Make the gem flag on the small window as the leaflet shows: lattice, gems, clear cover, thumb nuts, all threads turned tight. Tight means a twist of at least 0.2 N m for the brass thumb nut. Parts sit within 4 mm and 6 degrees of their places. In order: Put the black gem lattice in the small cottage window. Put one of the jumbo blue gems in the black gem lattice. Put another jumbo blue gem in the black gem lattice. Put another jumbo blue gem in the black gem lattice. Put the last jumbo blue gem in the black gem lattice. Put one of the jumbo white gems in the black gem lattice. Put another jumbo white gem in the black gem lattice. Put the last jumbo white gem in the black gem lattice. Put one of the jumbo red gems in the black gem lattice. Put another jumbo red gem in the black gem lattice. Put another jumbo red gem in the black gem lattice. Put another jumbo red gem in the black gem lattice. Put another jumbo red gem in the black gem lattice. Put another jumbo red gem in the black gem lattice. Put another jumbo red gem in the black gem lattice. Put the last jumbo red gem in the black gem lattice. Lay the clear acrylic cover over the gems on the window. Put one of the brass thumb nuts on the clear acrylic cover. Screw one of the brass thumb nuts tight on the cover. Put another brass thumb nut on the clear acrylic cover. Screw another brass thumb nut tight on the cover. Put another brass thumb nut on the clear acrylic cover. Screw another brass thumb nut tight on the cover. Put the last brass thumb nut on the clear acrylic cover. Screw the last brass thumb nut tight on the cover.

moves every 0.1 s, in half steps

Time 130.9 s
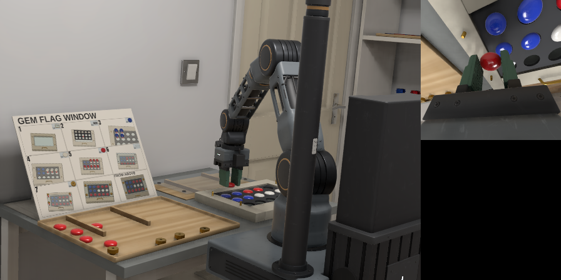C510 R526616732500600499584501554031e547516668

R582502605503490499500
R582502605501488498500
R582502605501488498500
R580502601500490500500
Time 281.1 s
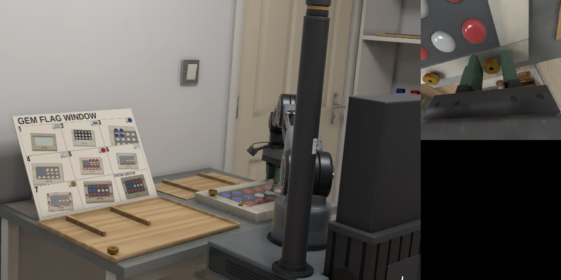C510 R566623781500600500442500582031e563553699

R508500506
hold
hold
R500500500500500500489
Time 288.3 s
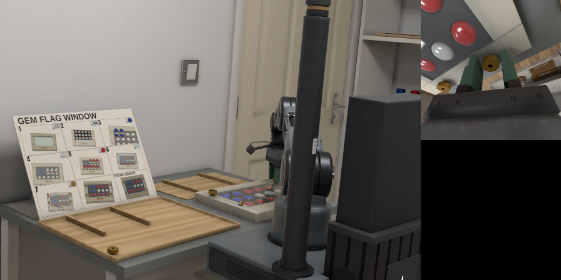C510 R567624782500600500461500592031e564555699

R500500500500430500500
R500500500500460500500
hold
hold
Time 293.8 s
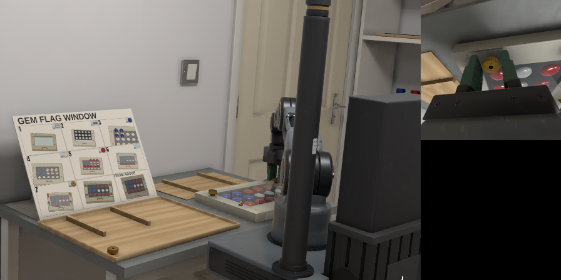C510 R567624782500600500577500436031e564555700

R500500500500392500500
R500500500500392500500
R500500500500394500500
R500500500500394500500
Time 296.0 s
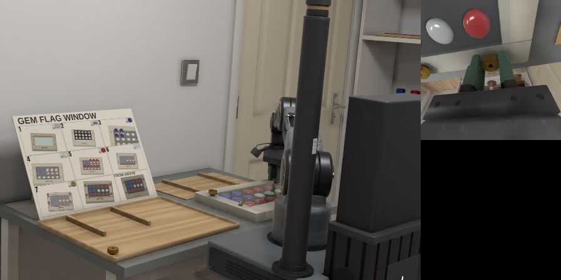C510 R567624782500600500432500573025e564555700

R500500500500558500500
R500500500500582500500
R500500500500598500500
R500500500500606500500
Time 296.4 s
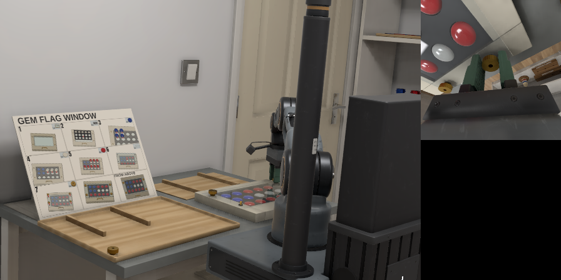C510 R567624782500600500482500598025e564555700

R499500502500606500500
R499500502500608500500
R499500502500606500500
R499500502500606500500
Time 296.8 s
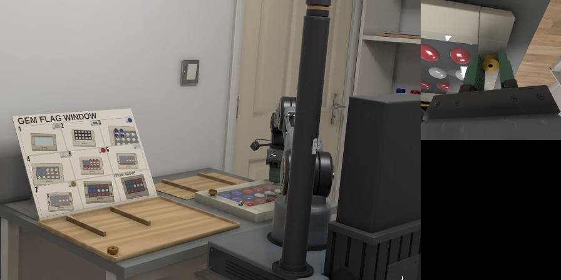C510 R567624782500600500557500582025e564555699

R499500502500608500500
R499500504500608500500
R499500504500608500500
R499500504503606499500
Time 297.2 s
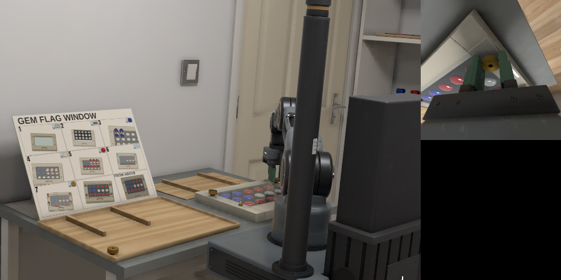C510 R567624782500600499599500517025e564555700

R501500506503608499500
R502500504500608500500
R502500504500606500500
R502500504501608498500
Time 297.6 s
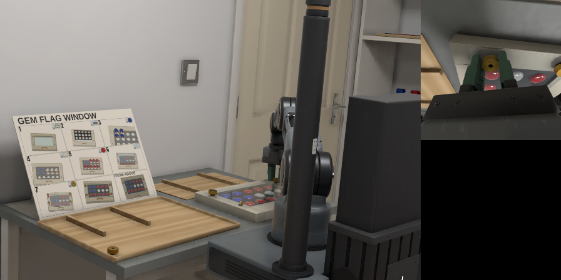C510 R567624782499600500581500442025e564555700

R502500504501608498500
R503500502501608498500
R503500502501606498500
R503500502500608500500
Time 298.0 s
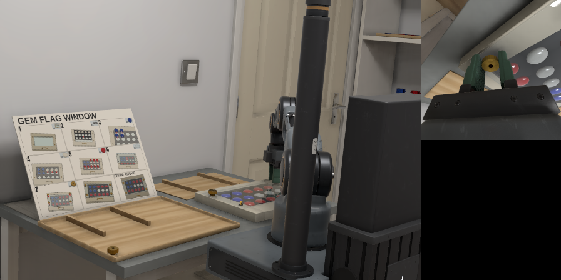C510 R567624782500600500515500401025e563555699

R503500502500608500500
R504500501500608500500
R504500501500606500500
R504502501498608499500
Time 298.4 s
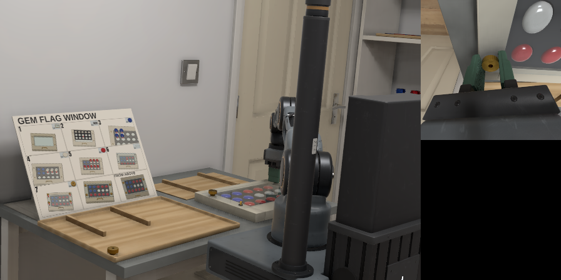C510 R567624782499600501439500420025e564555699

R504502501498604499510
R503500499498590499507
R503500499500568500500
R504500498500538500500
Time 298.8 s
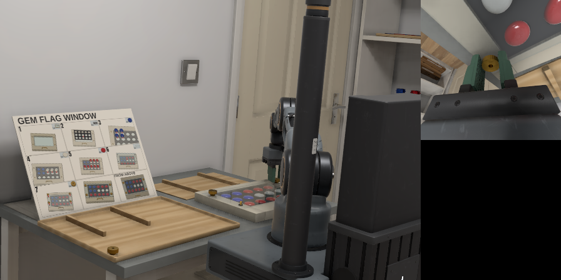C510 R567624782500600500403500474025e564555700

R504500498500514500500
R500500500
hold
hold
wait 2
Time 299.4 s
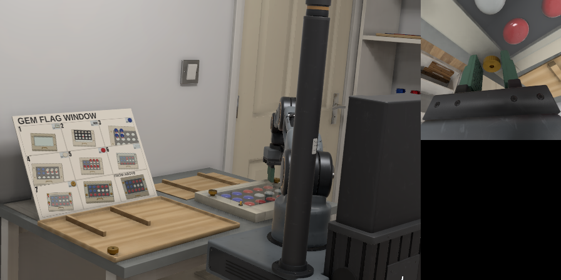C510 R567624782500600500402500480032e564555700

hold
R498500499
hold
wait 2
R500500500500474500500
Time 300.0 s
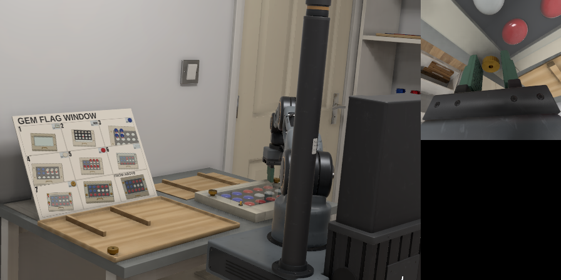C510 R567624782500600500402500480032e564555699

R500500500500442500500
R500500500500416500500
R500500500501400498500
R500500500501394498500
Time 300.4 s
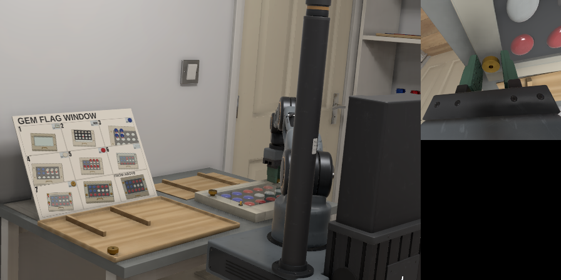C510 R567624782500600501429500430032e564555699

R500500500500392500500
R500500500500390500500
R500500500500390500500
R500500500500392500500
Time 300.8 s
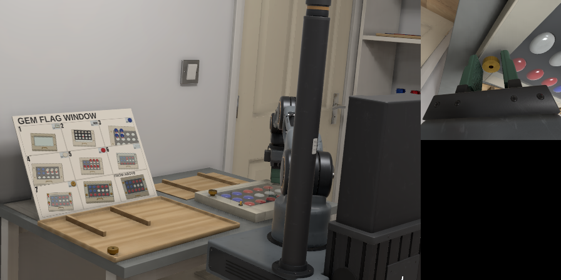C510 R567624782500600501502501400032e564554699

R500500500500390500500
R500500500500390500500
R500500500500390500500
R500500500500390500500
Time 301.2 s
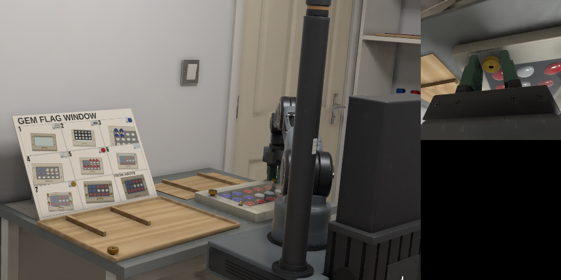C510 R567624782500600501574501433032e564555699

R500500500500390500500
R500500500500390500500
R500500500500390500500
R500500500501390498500
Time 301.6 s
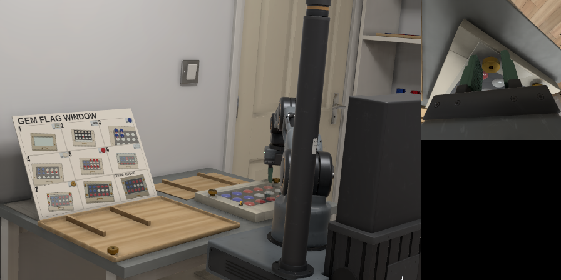C510 R567624782499600500600500508032e564555700

R500500500501390498500
R500500500500390500500
R500500500500392500500
R500500500500390500500
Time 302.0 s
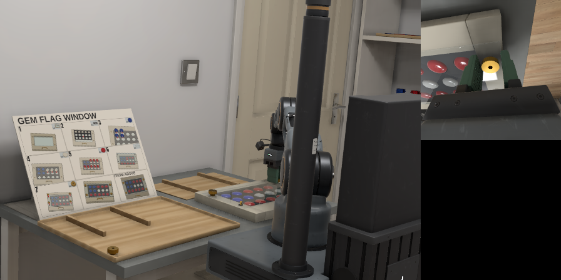C510 R567624782500600501563500578032e564555700

R498498499500390500500
R500500500500390500500
R500500500500390500500
R500500500500390500500
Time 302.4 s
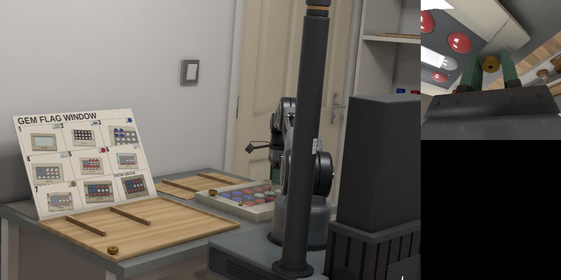C510 R567624782500600500486500599032e564555700

R500500500501390498500
R500500500501390498500
R500498500500392500468
R500500500499408502500
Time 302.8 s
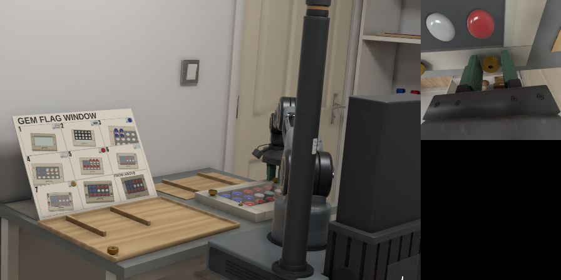C510 R567624782500600500419500558032e563555700

R500500500500430500500
R500500500500460500500
hold
hold
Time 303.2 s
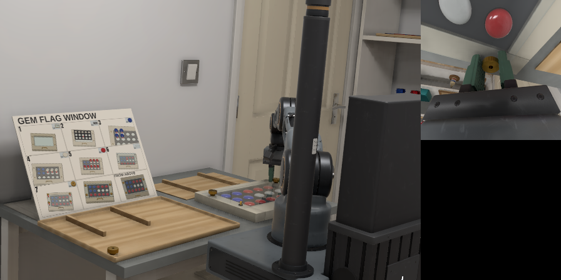C510 R567624782500600500404500528025e564555700

hold
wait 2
R500498500500526500500
R500498500500554500500
R500498500500578500500
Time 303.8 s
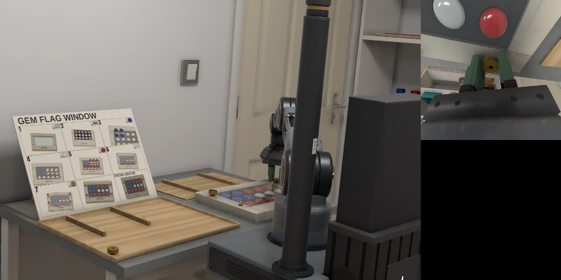C510 R567624782500600500411500546025e564555700

R500498500500594500500
R500498500500600500500
R500498500500602500500
R500498500500604500500
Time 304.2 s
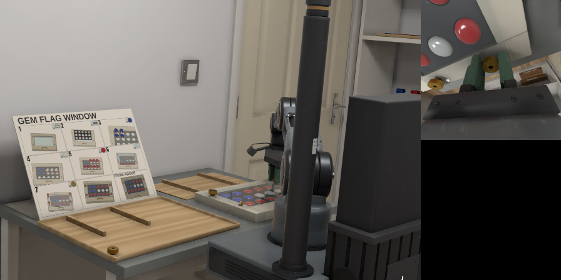C510 R567624782500600500464500593025e564555700

R500498500500602500500
R500498500500604500500
R500498500500604500500
R500500500500602500500
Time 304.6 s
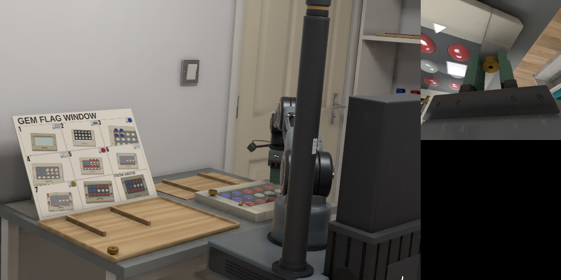C510 R567624782500600500539500592025e564555699

R500500500500602500500
R500500500500604500500
R500500500500604500500
R500500500500604500500
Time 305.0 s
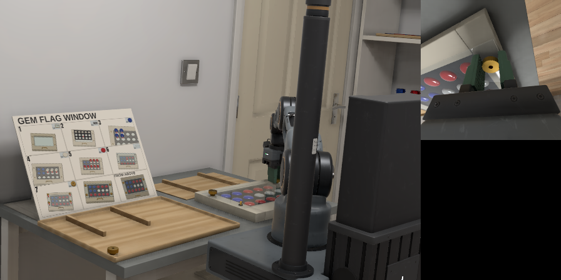C510 R567624782500600501592500539025e564555699

R500500500500600500500
R500500500500584500500
R500500500500568500500
R500500500500556500500
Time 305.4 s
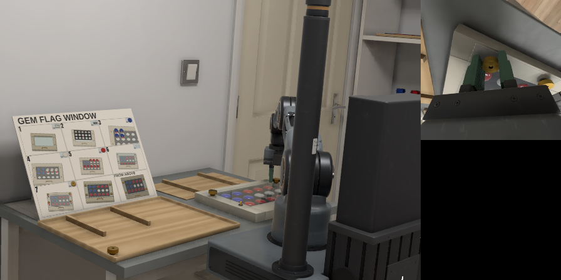C510 R567624782500600501597500477025e564554699

R500500500500546500500
R500498500500542500500
R500498500500542500500
R500498500500542500500
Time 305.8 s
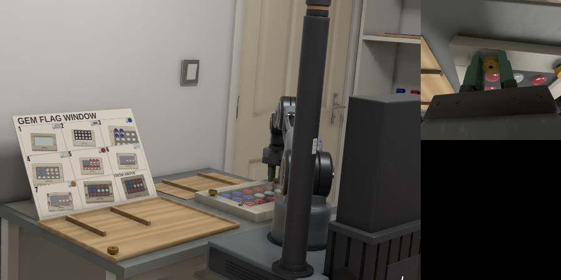C510 R567624782500600501584500446025e564554699

R500498500500542500500
R500498500500542500500
R500498500500542500500
R502498501500542500500
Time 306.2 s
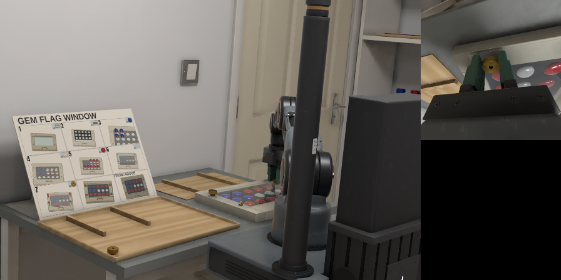C510 R567624782500600501563500423025e563554699

R502498501500542500500
R500498500500542500500
R500498500500540500500
R500498500500540500500
